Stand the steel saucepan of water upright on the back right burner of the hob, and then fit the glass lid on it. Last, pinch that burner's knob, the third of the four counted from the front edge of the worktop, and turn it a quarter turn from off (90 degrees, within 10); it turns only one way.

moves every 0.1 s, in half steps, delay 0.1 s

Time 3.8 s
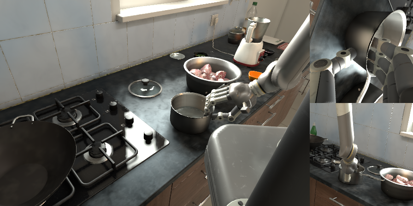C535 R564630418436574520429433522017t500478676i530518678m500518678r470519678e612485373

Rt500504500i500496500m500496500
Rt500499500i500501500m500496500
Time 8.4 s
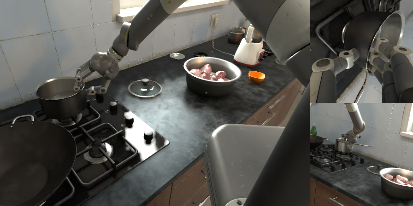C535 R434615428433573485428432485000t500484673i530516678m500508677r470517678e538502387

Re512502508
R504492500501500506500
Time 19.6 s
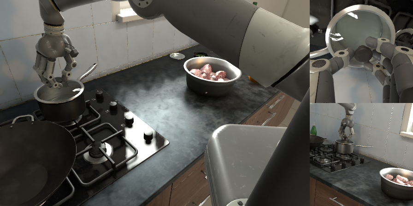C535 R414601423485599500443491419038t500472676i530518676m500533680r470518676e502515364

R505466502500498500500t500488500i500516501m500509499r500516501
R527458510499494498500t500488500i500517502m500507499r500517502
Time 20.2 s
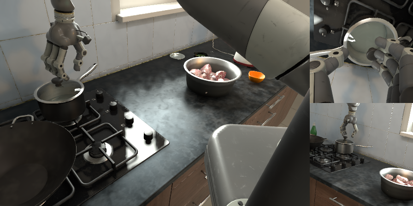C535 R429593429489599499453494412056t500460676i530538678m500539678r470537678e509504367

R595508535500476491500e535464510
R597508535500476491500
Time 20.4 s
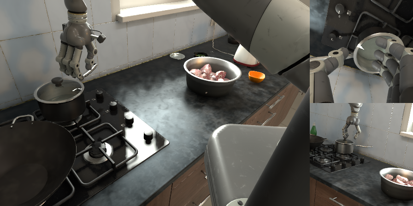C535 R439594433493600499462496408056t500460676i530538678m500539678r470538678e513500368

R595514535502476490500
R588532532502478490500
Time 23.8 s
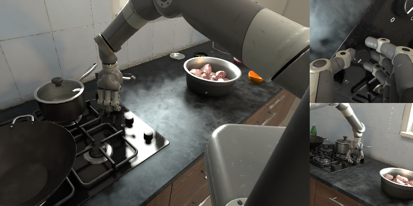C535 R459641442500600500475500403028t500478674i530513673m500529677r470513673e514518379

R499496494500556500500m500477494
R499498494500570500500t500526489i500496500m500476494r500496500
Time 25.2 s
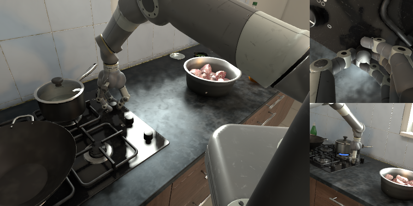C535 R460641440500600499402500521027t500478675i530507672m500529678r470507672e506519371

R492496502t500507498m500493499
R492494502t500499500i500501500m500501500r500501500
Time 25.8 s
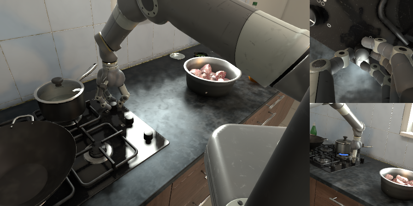C535 R460637441500600500402500521037t500473675i530510672m500533678r470510672e506517370

R517438508t500481500i500526505m500513500r500526505
R531428510t500486500i500524504m500508500r500524504
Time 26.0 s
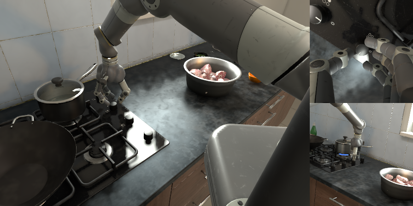C535 R461631441500600500402500521052t500465676i530525676m500540678r470525676e508512370

R540422515m500502500
R543420518t500498500i500507501m500497500r500507501e524450489
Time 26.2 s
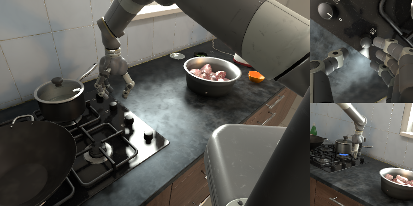C535 R465622443499600500402499521062t500458675i530537677m500543678r470537677e511506369

R542424516
R536432512i500502500
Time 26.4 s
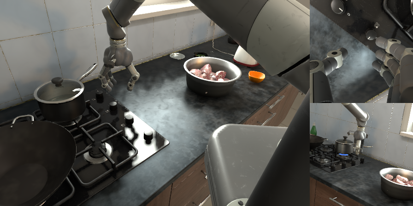C535 R470614445499600500402499521061t500457675i530539678m500541678r470539678e513500368

R534442513r500501500
R524458509i500501500r500501500
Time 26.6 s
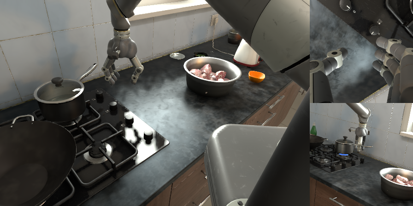C535 R474607446499600500402499521060t500457675i530540678m500541678r470540678e516496367

R514472507
R507488501
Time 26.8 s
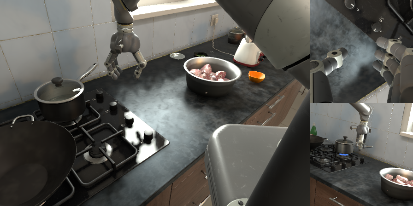C535 R475604447499600500402499521060t500457675i530540678m500541678r470540678e517495367

R503496501
hold
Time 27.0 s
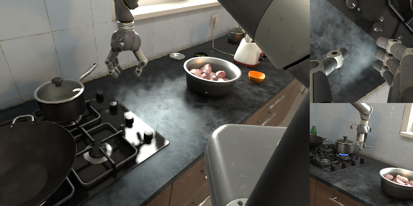C535 R476603447500600500402500521060t500457675i530540678m500541678r470540678e518494367

hold
hold
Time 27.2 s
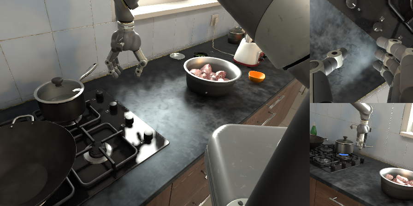C535 R476603447500600500402500521060t500457675i530540678m500541678r470540678e518494367

hold
hold
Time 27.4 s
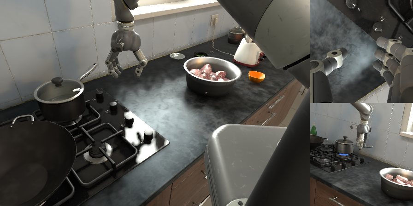C535 R476603447500600500402500521060t500457675i530540678m500541678r470540678e517494367

hold
hold
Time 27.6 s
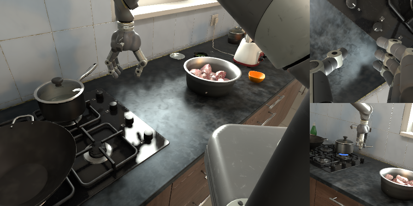C535 R476603447500600500402500521060t500457675i530540678m500541678r470540678e517495367

hold
hold
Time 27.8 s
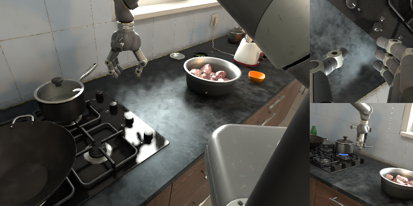C535 R476603447500600500402500521060t500457675i530540678m500541678r470540678e517495367

hold
hold
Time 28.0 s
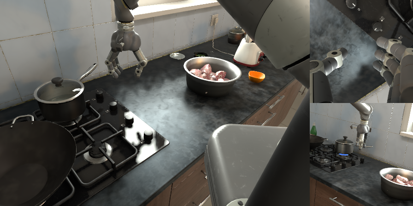C535 R476603447500600500402500521060t500457675i530540678m500541678r470540678e517495367

hold
hold
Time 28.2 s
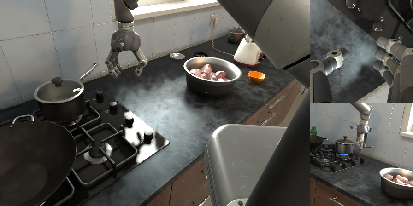C535 R476603447500600500402500521060t500457675i530540678m500541678r470540678e517495367

hold
hold
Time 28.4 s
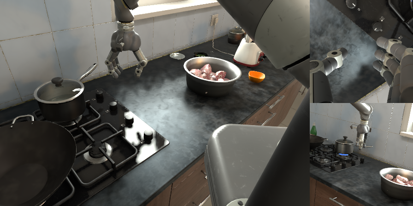C535 R476603447500600500402500521060t500457675i530540678m500541678r470540678e517495367

done
